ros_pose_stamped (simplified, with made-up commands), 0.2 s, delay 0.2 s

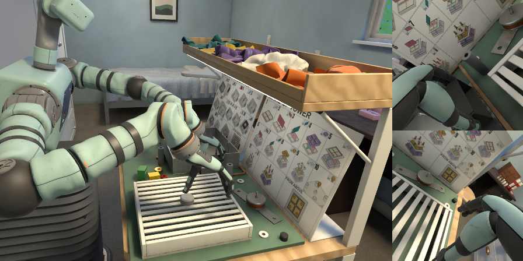R 488 -450 146, 0 0 -100, 97 -26 0, 81, tips 13 -10 103, 18 89 104, 3 90 105. L 590 -178 68, -1 1 -100, -100 1 1, 67, tips 12 0 105, 17 -79 106, 3 -80 105. Base. Camera 296 -978 521, 27 89 -37, 96 -27 4
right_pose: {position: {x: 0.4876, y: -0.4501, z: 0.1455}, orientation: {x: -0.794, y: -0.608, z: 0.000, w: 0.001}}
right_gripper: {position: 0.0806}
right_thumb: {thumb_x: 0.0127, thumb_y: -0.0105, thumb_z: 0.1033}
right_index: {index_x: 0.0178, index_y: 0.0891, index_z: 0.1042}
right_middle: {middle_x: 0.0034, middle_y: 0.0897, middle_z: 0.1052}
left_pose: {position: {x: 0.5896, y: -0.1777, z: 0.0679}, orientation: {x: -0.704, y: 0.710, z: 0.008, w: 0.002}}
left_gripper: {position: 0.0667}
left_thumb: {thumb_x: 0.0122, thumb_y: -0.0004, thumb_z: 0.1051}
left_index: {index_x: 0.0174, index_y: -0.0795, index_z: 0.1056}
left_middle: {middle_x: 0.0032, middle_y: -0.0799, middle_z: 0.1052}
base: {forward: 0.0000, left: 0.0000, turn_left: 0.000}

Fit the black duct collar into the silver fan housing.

right_pose: {position: {x: 0.4874, y: -0.4503, z: 0.1457}, orientation: {x: -0.794, y: -0.608, z: 0.001, w: 0.000}}
right_thumb: {thumb_x: 0.0126, thumb_y: -0.0103, thumb_z: 0.1033}
right_index: {index_x: 0.0178, index_y: 0.0890, index_z: 0.1043}
right_middle: {middle_x: 0.0034, middle_y: 0.0896, middle_z: 0.1053}
left_pose: {position: {x: 0.5895, y: -0.1777, z: 0.0601}, orientation: {x: -0.704, y: 0.711, z: 0.005, w: 0.002}}
left_gripper: {position: 0.0692}
left_thumb: {thumb_x: 0.0123, thumb_y: 0.0013, thumb_z: 0.1049}
left_index: {index_x: 0.0174, index_y: -0.0813, index_z: 0.1056}
left_middle: {middle_x: 0.0032, middle_y: -0.0815, middle_z: 0.1052}
base: {forward: 0.0000, left: 0.0001, turn_left: 0.000}
